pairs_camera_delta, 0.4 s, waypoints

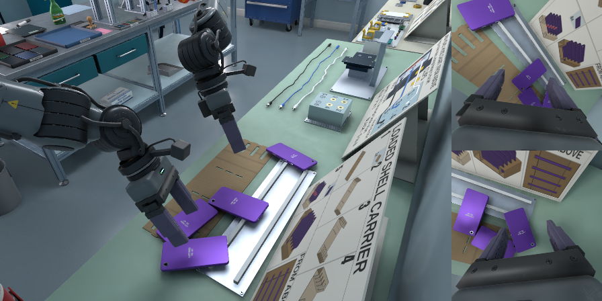R -77 131 577, 50 80 33, -11 44 -89, 80. L 24 -26 722, 38 86 34, 7 34 -94, 88. Base. Camera 586, -3 -78 -62

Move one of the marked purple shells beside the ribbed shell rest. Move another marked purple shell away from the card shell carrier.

R: position x=-4 y=+7 z=+16 rotation rx=+5.1 ry=-5.4 rz=-10.0 | L: position x=-17 y=+56 z=-7 rotation rx=+6.0 ry=+36.5 rz=+1.7 | base forward=+0 left=+0 turn_left=+0.0
